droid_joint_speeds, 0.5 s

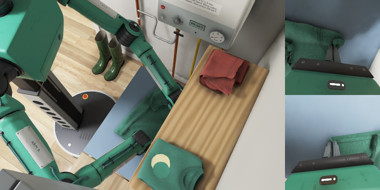R joints 66 41 -105 89 70 -60 -8, 554 -253 914, 0 0 -100, -89 46 0, 6. L joints 56 -4 -75 39 52 -61 -80, 714 -59 917, 19 -12 -97, 80 -56 23, 3. Torso joints 889. Base. Camera 671 -475 2142, -14 38 -91, 98 21 -6

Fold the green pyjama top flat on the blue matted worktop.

[0.00, -0.01, 0.00, -0.01, 0.02, -0.01, -0.01, 0.99, 0.00, 0.00, 0.00, -0.01, 0.00, 0.00, -0.01, 1.00, 0.000, 0.000, 0.000, 0.000]
